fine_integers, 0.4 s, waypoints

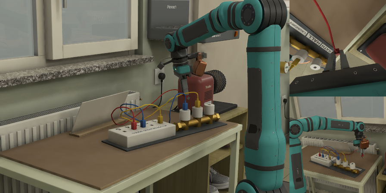R 515 -355 126, -14 -13 -98, 66 -75 1, 14. Base. Camera -311 1401 512, 49 -84 -21, -86 -51 1
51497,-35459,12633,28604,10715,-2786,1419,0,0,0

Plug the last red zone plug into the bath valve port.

46021,-34040,15633,31190,3181,4012,0,15,22,-1
